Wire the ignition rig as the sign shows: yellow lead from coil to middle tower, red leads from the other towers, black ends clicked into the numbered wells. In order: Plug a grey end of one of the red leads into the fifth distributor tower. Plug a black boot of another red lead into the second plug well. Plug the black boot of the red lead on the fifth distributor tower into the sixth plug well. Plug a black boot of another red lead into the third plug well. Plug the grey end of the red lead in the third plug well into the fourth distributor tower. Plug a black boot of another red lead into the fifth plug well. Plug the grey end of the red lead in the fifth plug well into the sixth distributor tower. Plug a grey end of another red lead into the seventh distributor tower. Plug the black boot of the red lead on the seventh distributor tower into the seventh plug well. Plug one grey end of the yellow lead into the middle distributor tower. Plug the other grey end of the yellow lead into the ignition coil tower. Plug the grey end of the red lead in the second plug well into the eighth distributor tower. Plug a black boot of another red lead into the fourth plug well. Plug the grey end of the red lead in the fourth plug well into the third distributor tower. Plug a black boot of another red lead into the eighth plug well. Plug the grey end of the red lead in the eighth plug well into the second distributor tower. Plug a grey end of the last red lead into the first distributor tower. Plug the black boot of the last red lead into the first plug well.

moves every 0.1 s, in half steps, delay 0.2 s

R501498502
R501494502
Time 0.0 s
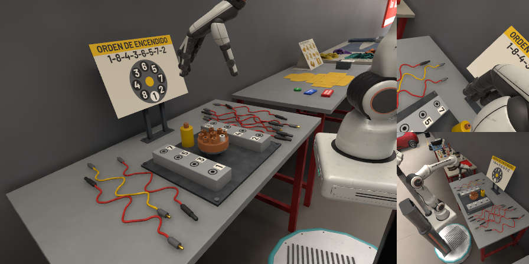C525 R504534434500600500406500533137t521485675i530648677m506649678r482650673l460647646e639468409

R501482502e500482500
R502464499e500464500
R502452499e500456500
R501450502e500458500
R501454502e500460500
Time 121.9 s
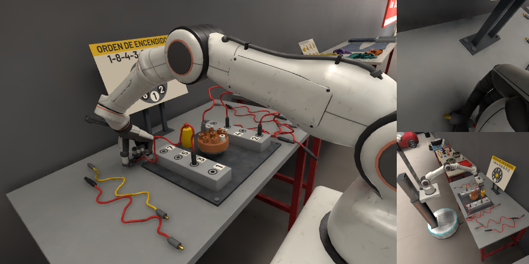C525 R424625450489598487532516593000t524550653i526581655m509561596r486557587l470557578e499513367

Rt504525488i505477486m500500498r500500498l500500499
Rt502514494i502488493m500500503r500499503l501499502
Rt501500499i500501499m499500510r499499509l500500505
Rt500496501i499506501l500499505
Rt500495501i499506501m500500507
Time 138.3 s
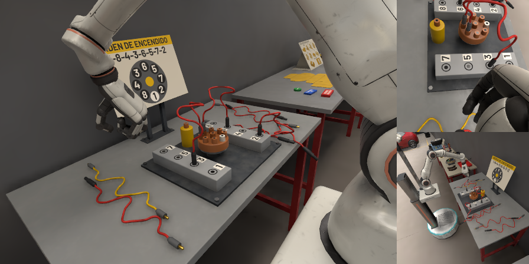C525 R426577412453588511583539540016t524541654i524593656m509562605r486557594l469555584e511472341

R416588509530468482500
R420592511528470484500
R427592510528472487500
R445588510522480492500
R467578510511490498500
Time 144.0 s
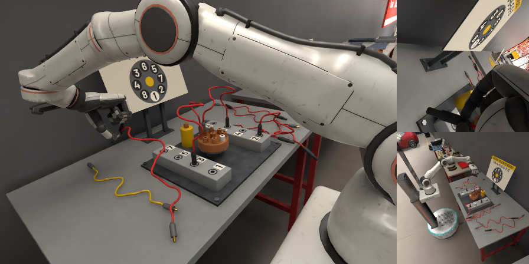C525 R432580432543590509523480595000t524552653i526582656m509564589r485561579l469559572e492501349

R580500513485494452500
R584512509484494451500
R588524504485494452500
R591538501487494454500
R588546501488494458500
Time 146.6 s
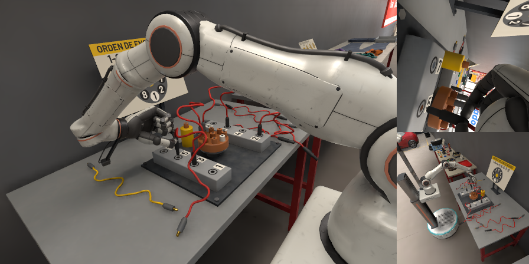C525 R475592435592540500501496600000t525551654i526582657m509564588r486561579l468560572e493508356

R502508499
R502508499
R502506499
hold
hold
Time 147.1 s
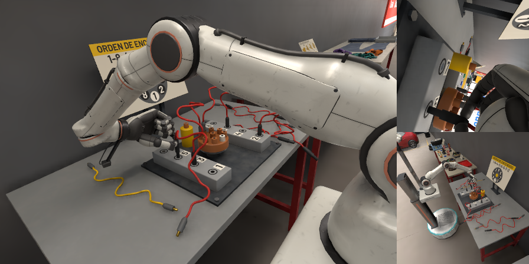C525 R475595435591540499502499600000t525551654i526582657m509564588r486561579l468560572e493509357

hold
hold
R503498500
R503502500
R504508502
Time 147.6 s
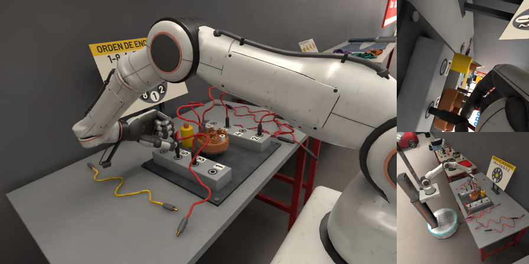C525 R475596435591541499501499600000t525551654i526582657m509564588r486561579l468560572e493509357

R503510500t500512495m500500501
R503510500
R504510499t501513494i503485492
R504512499t502516492i503482490
R503514497t503519490i504480488
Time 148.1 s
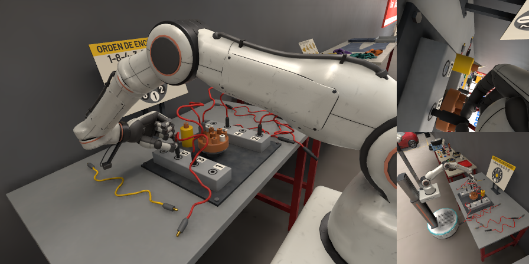C525 R475597436591541499501499600000t524551654i526582657m509564589r486561579l468560572e493511357

R503512497t503522489i505477486
R505514496t504524487i506475484
R509518495t504527485i504473482
R509520495i506473483
R510522494
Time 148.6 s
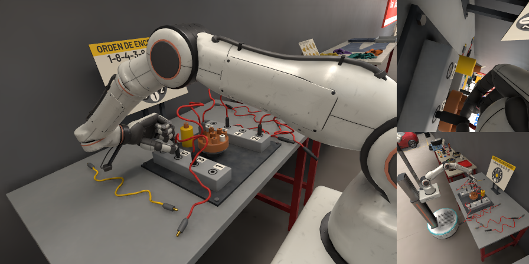C525 R475599436591541500501498600000t523552653i526582656m509564589r486561579l468560572e492512357

R510526494
R513528494
R513526494
R513520494
R515526493
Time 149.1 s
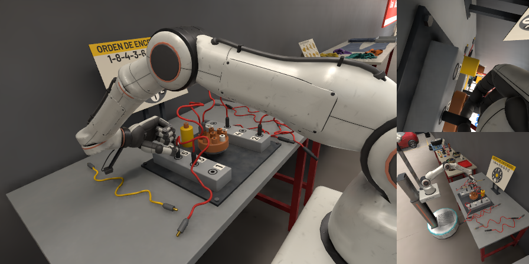C525 R475602435591542500501498600000t521552653i526582655m509564589r486561579l468560572e492513357

R515528493
R515528493
hold
R501500502500500500500
hold
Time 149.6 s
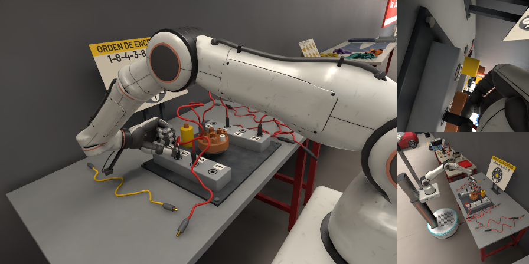C525 R475603435590543500501497600000t519553652i526582655m509564589r486561579l468560572e492513357

hold
hold
R506502500
hold
Rt506518491i504482490
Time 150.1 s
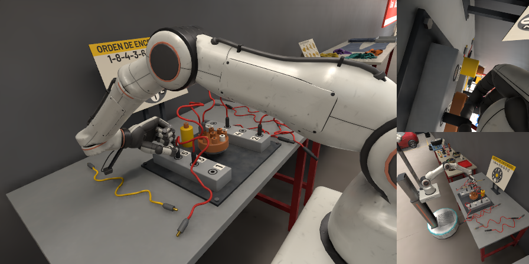C525 R475603436590543501501497600000t520552653i526582656m509564589r486561579l468560572e492513357

R504500499t501504498i501495498
R503500497t499499500i498500500
R503502497t498499500i495501499
Rt500499499i498502499
Rt500498499i499502499
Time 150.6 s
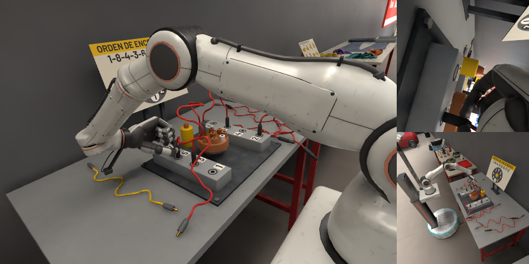C525 R475602435591543501501497600003t519550653i526584656m509564589r486561579l468560572e492513357

Rt502493500i499507500m500499504r500499502l500499502
R500498500t504490501i499510500m500498509r500495505l502496504
R492496499t504493502i499507501m500497511r500499507l501498506
R483492499m500499510r500499505l502497505
R476490500t501500501i500499501m500500507r499502506l501499507
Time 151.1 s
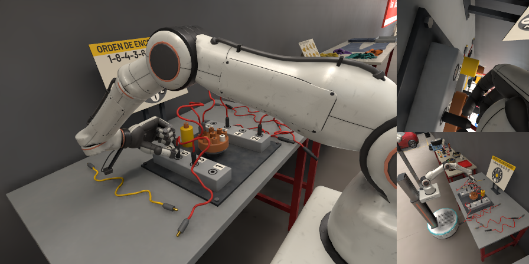C525 R474602435590543500501497600015t523541654i524593656m509561598r486558584l469556576e492513357

R470488499i500499500r499501505
R470490499m500501502r500500503l500501504
R484494500t501500500r500499502l500500502
Rr500499502l500500502
Rr500499502
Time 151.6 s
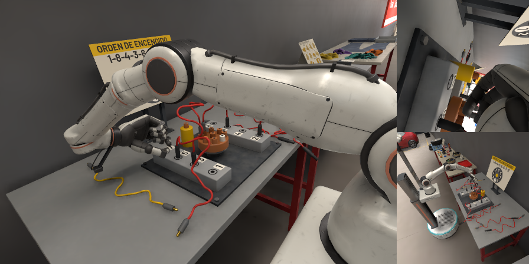C525 R467600435591542500501497600015t524541655i524593657m509562605r486559591l469556583e490519356

hold
R496494498r500499501
R476478497r500499501
R461462494497496505500
R462452483489488515500
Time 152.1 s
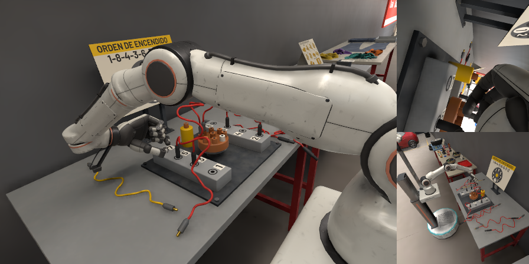C525 R463597435590543501501497600016t524541655i524593657m509562605r486557593l469555585e489520356

R469448474485482523500
R478450469482478528500
R485454468478476532500
R489454465476476534500
R490454464476478536500
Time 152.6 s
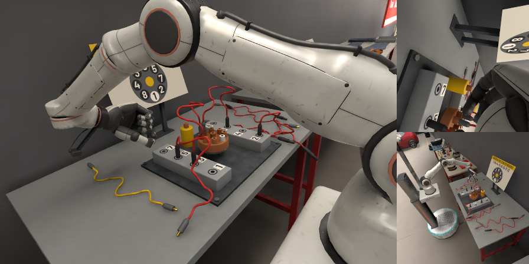C525 R456586429580560508483510598016t524541655i524593657m509562605r486557594l469556585e496495349

R489452462477478538500
R487446461478476539500
R484440453481476540500
R482430445484476540500
R477430443489480536500
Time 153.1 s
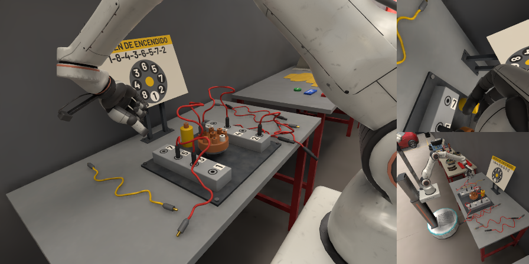C525 R450574418553584509455519587016t524541655i524593657m509562605r486557594l469556585e517468339

R477438451492484528500
R479456463494488521500
R485470473495492515500
R493482485495496510500
hold
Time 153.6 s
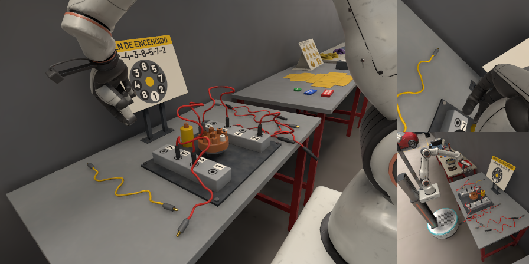C525 R442561405531595510439512578016t524541655i524593657m509562605r486557594l469556585e532457330

hold
R503498500
hold
B498496500
B492485500
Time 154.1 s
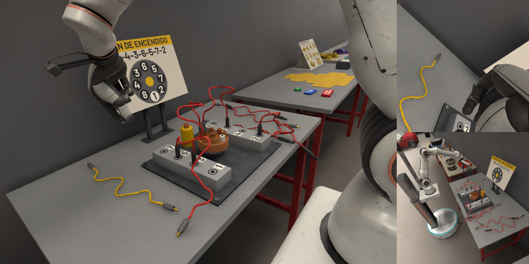C525 R442560405529595509438512578016t524541655i524593657m509562605r486557594l469556585e533456330

B485471500
B479459500
B476453501
B476454501
B479462500
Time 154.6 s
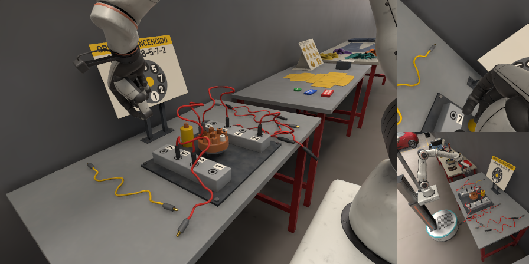C525 R462560413529595509438512577016t524541655i524593657m509562605r486557594l469556585e550456337

B485473500
B493487500
hold
hold
hold
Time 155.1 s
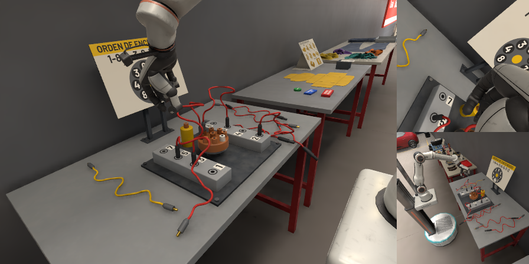C525 R473560417528595508438512577016t524541655i524593657m509562605r486557594l469556585e564456342

hold
R512512477495492504500
R517528449489484509500
R519540426486476515500
R518550413484472519500
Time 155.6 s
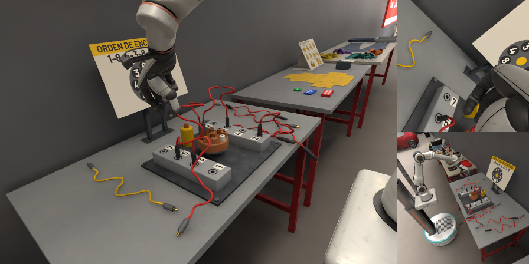C525 R473563411526596507433513573016t524541655i524593657m509562605r486557594l469556585e566455340

R520558409483478520500
R520562412480484520500
R521564417478494521500
R522562424481498521500
R520546443498492523500
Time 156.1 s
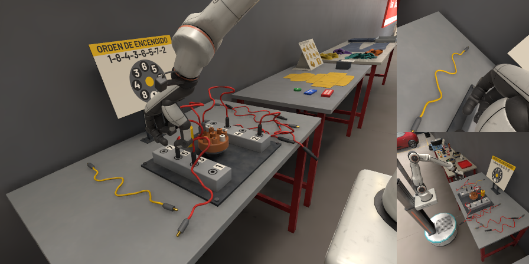C525 R477580387509599495419510558016t524541655i524593657m509562605r486557594l469556585e575452335

R518534456514484525500
R518538456513488521500
R520554449505500512500
R517574446494510502500
R520588449486514493500
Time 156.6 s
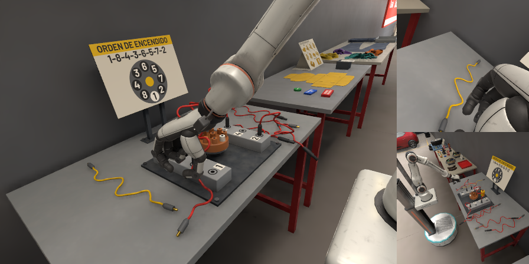C525 R481592374491600500414492551016t524541655i524593657m509562605r486557594l469556585e577451333

R513586466488510492500
R504572483
R502556493499500498500
R502536499
R502518499
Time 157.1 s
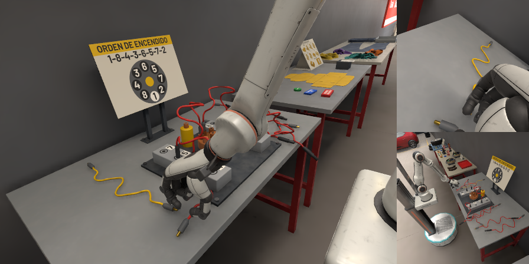C525 R483614365495600494418500557016t524541655i524593657m509562605r486557594l469556585e560457338

hold
hold
hold
R494514508
R486528515502500499500
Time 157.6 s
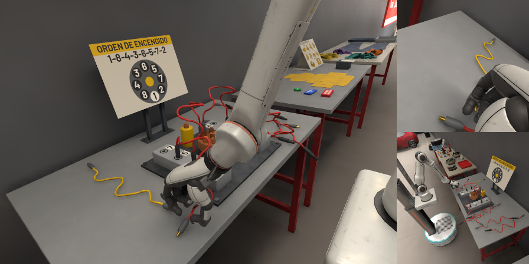C525 R483616365495600494418500557016t524541655i524593657m509562605r486557594l469556585e557459339

R488532510
R495528504
R502520499
R503512497
R502504499
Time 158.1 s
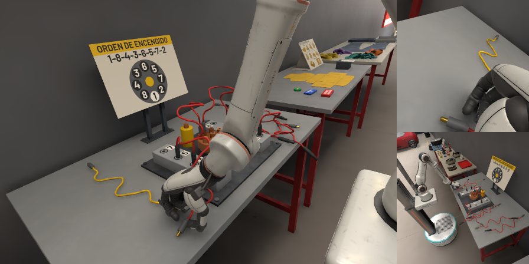C525 R481624367496600494418500557016t524541655i524593657m509562605r486557594l469556585e549464343

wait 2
Rt500502500i500497500
Rt500505500i501495500
Ri501495500
Ri501495500
Rt500502500i500495500
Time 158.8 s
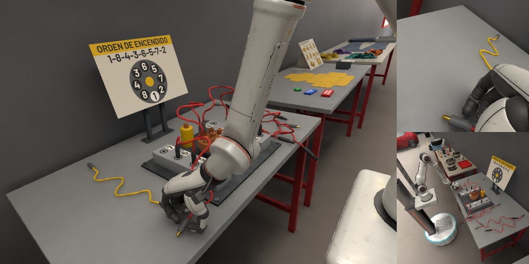C525 R481625367496600494418500557011t525544655i525589657m509562605r486557594l469556585e548464343

Rt500502500i500495500
Rt500503500i501495500
Rt500503500i501495500
Rt500499500i500499500
Rt501510495i501490494m500500498r500500498l501500498
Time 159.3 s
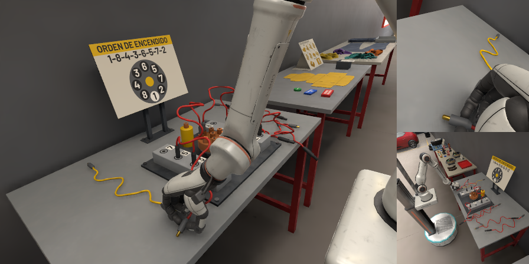C525 R481625367496600494418500557004t525547655i526582657m509562605r486557594l469556585e548464343

Rt503521489i504481488m500499495r500500496l501501496
Rt504529484i506474483r500500496
Rm500500495r500500496l501501496
Rt504528485i506474484m500500495r500500496l501501497
Rr500501496l501501497
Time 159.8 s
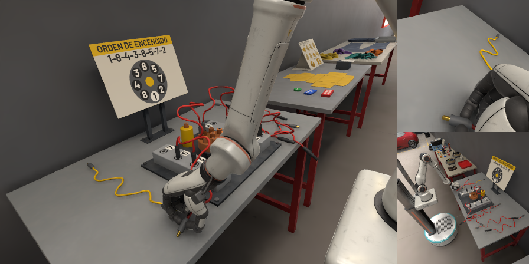C525 R481625367496600494418500557000t525549654i526580655m509561600r486557590l470556581e548464343

Rm500500496r500501496l500501497
Rm500500496r500501496l500501497
R501494502
R503470503m500501496r500501496l500501497
R501442507503498500500
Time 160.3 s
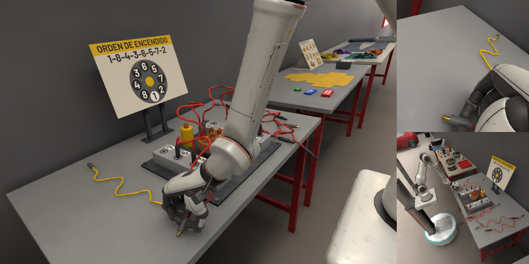C525 R481625367496600494418500557000t524549654i526580656m509561593r486558584l470558576e549464343

R495418522508490503500
R490408540514484507500m500502498r499502498l500501498
R487406553519480510500
R490408559520480512500
R497406561523480515500
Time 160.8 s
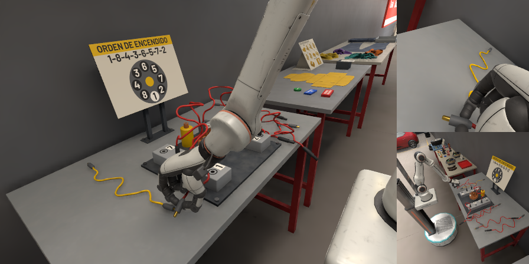C525 R479606374492600502414492550001t524549654i526580656m509564589r486560580l469560572e566455338

R501408560524478516500
R510408558526478518500
R517410557526480518500
R523410554528478518500
R529410552530478517500
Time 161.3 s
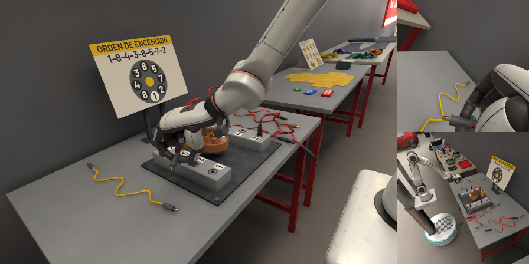C525 R478580391475594522408470526001t524549654i526580656m509564589r486560579l469560572e583450334

R538412551530478517500
R546414550530478514500
R548418551530478511500
R553420552532478510500
R559432557531476505500
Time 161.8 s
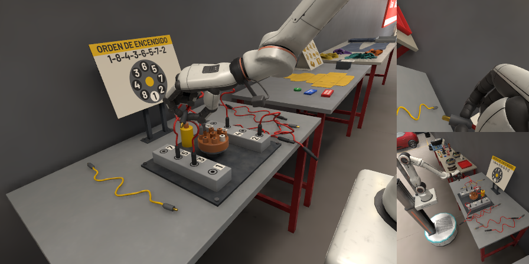C525 R488552408454578541412452492001t524549654i526580656m509564589r486560579l469560572e594449325

R564442566531476502500
R566464575531476500500
R569490581530476498500
R563526583529476497500
R553556584529474494500
